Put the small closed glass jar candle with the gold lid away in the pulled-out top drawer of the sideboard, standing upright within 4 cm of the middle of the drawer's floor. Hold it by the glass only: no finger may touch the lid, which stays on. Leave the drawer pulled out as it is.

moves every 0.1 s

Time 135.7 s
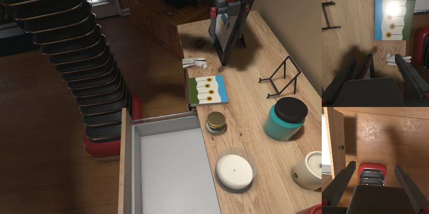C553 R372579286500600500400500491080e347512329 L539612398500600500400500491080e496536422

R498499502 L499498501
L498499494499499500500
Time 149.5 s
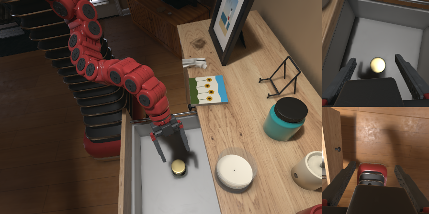C553 R372594286500600500400500491080e348528329 L488664316520586454408501461080e431609373

hold
hold
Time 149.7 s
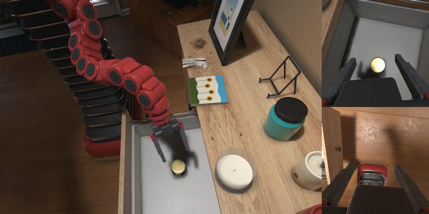C553 R372594286500600500400500491080e348528329 L488664316520586454408501461080e431609373

hold
hold
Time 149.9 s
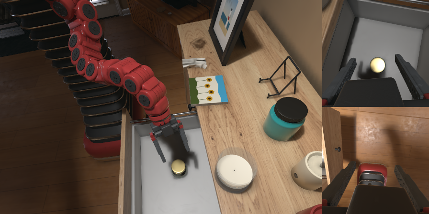C553 R372594286500600500400500492080e348528329 L488664316520587454408501461080e431609373

hold
hold
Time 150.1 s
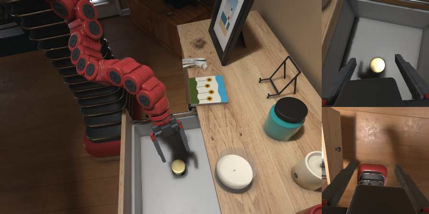C553 R372594286500600500400500492080e348528329 L488664316520587454408501461080e431609373

hold
hold
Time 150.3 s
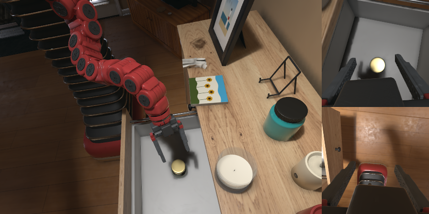C553 R372594286500600500400500492080e348528329 L487664316520587454408501461080e431609373

done
